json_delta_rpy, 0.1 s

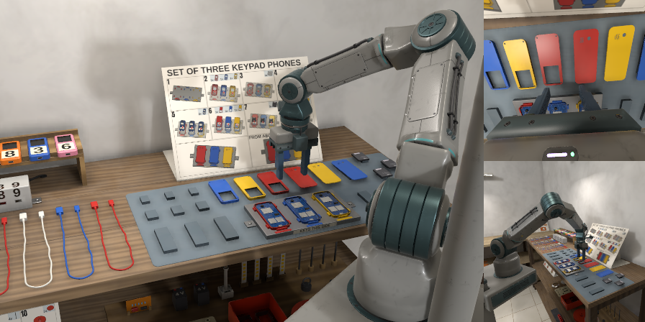R 481 -273 59, 0 0 -100, -47 -88 1, 57. Base. Camera -242 778 716, 58 -68 -44, -76 -65 2

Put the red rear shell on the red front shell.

{"arm": {"position": {"x": 15.0, "y": -0.1, "z": -2.6}}}
